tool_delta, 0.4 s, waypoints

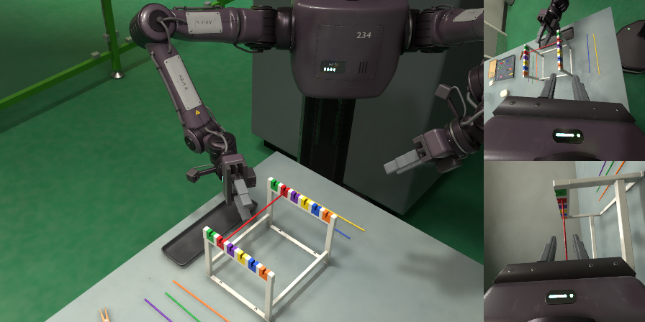R 10 852 842, 26 0 -96, 0 100 0, 32. L 297 716 821, -68 71 20, 67 48 57, 32. Camera 991, 0 65 76, 100 0 0

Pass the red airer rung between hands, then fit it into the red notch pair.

R514447478500500500500 L501500500
